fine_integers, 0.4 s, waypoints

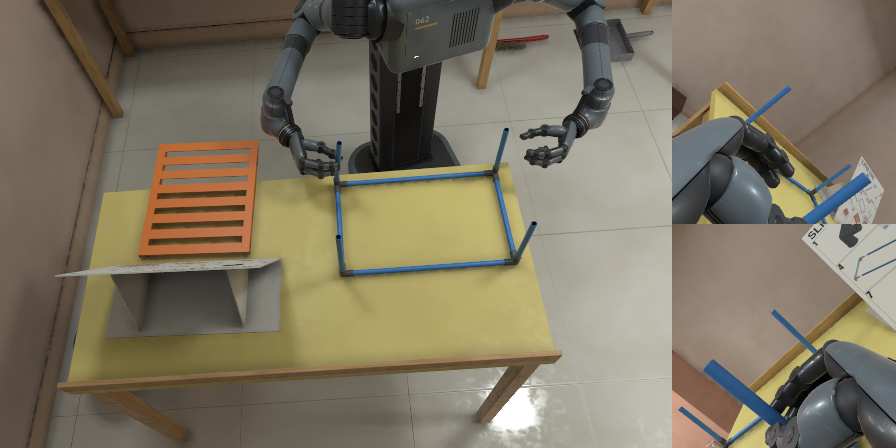R 301 -355 901, 52 85 -10, 85 -52 1, 7, tips 17 34 124, 25 59 125, 6 57 124, -14 43 56. L 421 116 903, -24 -97 1, -97 24 -1, 39, tips 17 -19 123, 26 -75 125, 6 -75 125, -13 -40 66. Base. Camera 1136 -540 2051, -50 10 -86, 30 95 -6
30146,-35520,90130,-16915,-9546,-15436,749,1698,3401,12370,2451,5852,12525,560,5748,12444,-1357,4296,5635,42111,11574,90274,10183,-13151,10413,3944,1681,-1883,12350,2604,-7454,12512,560,-7501,12468,-1311,-4019,6630,0,0,0

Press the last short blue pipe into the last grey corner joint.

29806,-35684,90074,-16612,-9567,-15778,0,2032,5420,11657,2353,4825,12133,560,4878,12026,-1341,4252,5673,42120,11570,90273,10183,-13148,10412,3909,1694,-1918,12352,2585,-7462,12509,560,-7507,12464,-1329,-3993,6602,6,-2,9
